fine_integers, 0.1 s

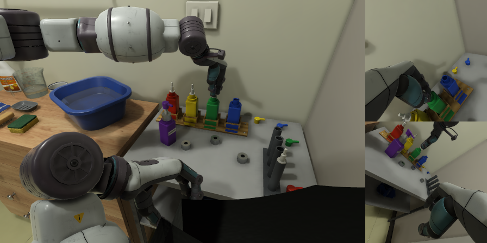R 377 -19 911, 0 -39 -92, 95 -29 12, 50, tips 22 23 154, 30 93 155, 6 93 154. L 855 66 959, 5 -1 -100, -98 17 -5, 0, tips 21 -47 153, 30 -66 155, 5 -68 154. Base. Camera 163 -145 1306, 74 37 -57, 44 -90 -2
37741,-1874,91070,22716,16359,-3282,4967,2154,2309,15360,2967,9300,15462,593,9332,15424,85505,6557,95865,-20024,23839,-666,0,2138,-4702,15333,3013,-6600,15474,545,-6766,15426,0,0,0

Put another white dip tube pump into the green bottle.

37736,-1876,91067,22716,16358,-3282,4991,2161,2312,15365,2965,9245,15469,592,9352,15430,85484,6568,95880,-20021,23840,-667,0,2279,-5498,15117,2950,-5877,15213,567,-6612,15363,0,-2,2
